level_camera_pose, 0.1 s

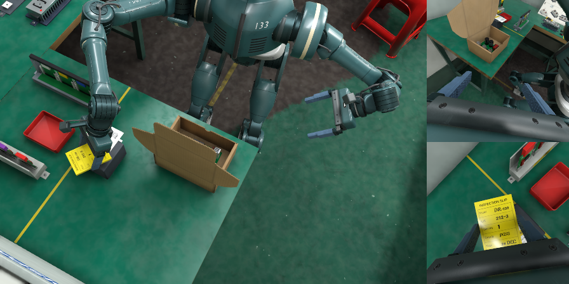R -295 1040 448, -34 91 -24, -53 2 85, 79. L 359 958 552, -79 61 3, 3 -1 100, 110. Base. Camera 1173, 6 90 43, 100 -7 0
R426760362466591476447502585079 L590739388421561503503499600110 B500500500

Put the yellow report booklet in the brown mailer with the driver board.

R426760362465591476447502585076 B489525447
